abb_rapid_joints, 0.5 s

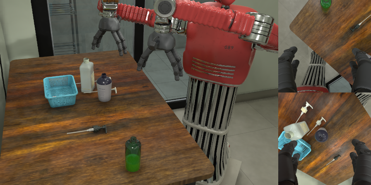R joints 129 89 -93 124 -75 110 128, 357 -432 262, 7 0 -100, 0 100 0, 126, tips 18 -74 147, 18 74 147, -18 74 147, -18 -74 147. L joints 120 -7 -88 57 -71 101 -24, 535 -107 311, 0 0 -100, 0 -100 0, 126, tips 18 74 147, 18 -74 147, -18 -74 147, -18 74 147. Torso joints 326. Camera 1435 247 784, -78 -37 -51, -45 89 3
T_ROB_R: MoveAbsJ [129.5,88.6,-93.0,123.8,-75.1,109.8,127.7], vmax, fine, tool0;
T_ROB_R: g_MoveTo 126.1;
T_ROB_R: Set_thumb [18.4,-73.8,146.7];
T_ROB_R: Set_index [18.4,73.6,146.7];
T_ROB_R: Set_middle [-18.4,73.6,146.7];
T_ROB_R: Set_ring [-18.4,-73.6,146.7];
T_ROB_L: MoveAbsJ [119.7,-6.6,-87.7,56.8,-71.2,101.5,-24.2], vmax, fine, tool0;
T_ROB_L: g_MoveTo 126.1;
T_ROB_L: Set_thumb [18.4,74.0,146.6];
T_ROB_L: Set_index [18.4,-74.0,146.6];
T_ROB_L: Set_middle [-18.4,-74.0,146.6];
T_ROB_L: Set_ring [-18.4,74.1,146.5];
Set_torso [326.3];

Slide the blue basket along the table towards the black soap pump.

T_ROB_R: MoveAbsJ [121.1,88.9,-88.0,124.1,-74.9,110.4,127.9], vmax, fine, tool0;
T_ROB_L: MoveAbsJ [119.3,-6.5,-85.8,57.4,-72.8,102.6,-23.4], vmax, fine, tool0;
Set_torso [319.9];
